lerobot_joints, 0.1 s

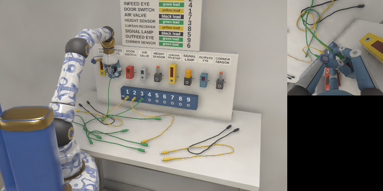R joints 13 36 -1 62 2 72 -7, 642 -134 218, 18 -2 -98, 98 -12 18, 14, tips 0 28 99, 8 -2 140, -7 -5 140. Torso joints 509. Base. Camera -869 -344 781, 91 2 -41, 2 -100 -2
{"j1.pos": 13.0, "j2.pos": 35.9, "j3.pos": -0.7, "j4.pos": 61.5, "j5.pos": 1.6, "j6.pos": 72.2, "j7.pos": -6.7, "grip.pos": 10, "thumb_x.pos": 0.0, "thumb_y.pos": 28.1, "thumb_z.pos": 99.3, "index_x.pos": 8.1, "index_y.pos": -2.1, "index_z.pos": 140.5, "middle_x.pos": -6.7, "middle_y.pos": -4.9, "middle_z.pos": 140.1, "t1.pos": 508.8, "forward.pos": 0.0, "left.pos": 0.0, "turn_left.pos": 0.0}

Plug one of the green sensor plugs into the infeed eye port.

{"j1.pos": 13.3, "j2.pos": 32.4, "j3.pos": -0.7, "j4.pos": 67.6, "j5.pos": 2.1, "j6.pos": 64.5, "j7.pos": -6.5, "grip.pos": 8, "thumb_x.pos": 0.0, "thumb_y.pos": 28.0, "thumb_z.pos": 99.3, "index_x.pos": -6.8, "index_y.pos": -2.1, "index_z.pos": 132.4, "middle_x.pos": 7.1, "middle_y.pos": -1.8, "middle_z.pos": 133.3, "t1.pos": 508.8, "forward.pos": 0.0, "left.pos": 0.1, "turn_left.pos": 0.0}
